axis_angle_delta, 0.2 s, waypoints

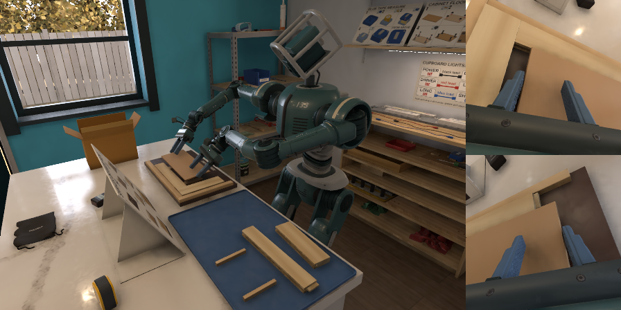R 451 -457 72, 72 18 -67, 0 -96 -26, 55. L 453 -211 69, 71 -19 -68, 0 -96 27, 55. Base. Camera 901 834 626, -48 -78 -40, -85 53 -3

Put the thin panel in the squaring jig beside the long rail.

right position: 0.1 0.3 -1.4; rotation: 0.70 -0.06 0.71 0.4; gripper: 5.4
left position: 0.0 -0.2 -1.2; rotation: -0.80 0.06 -0.59 0.6; gripper: 5.4
base: 0.0 0.0 0.0
